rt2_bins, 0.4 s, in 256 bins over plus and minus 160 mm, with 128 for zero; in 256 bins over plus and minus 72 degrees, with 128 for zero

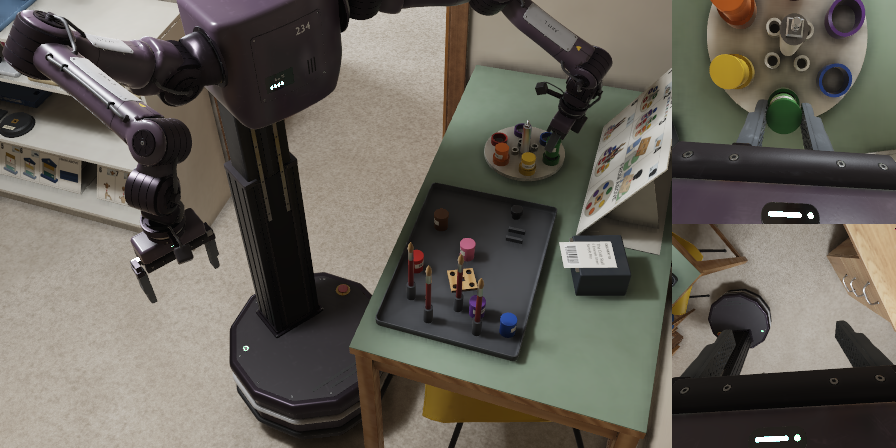R 424 -418 430, 0 0 -100, 0 -100 0, 110. L 323 623 78, -23 -8 -97, -36 93 0, 35. Base. Camera 1310 -626 1447, -59 35 -73, 57 82 -8

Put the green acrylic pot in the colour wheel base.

0 128 128 128 128 128 128 0 128 128 121 128 128 128 183 128 128 128
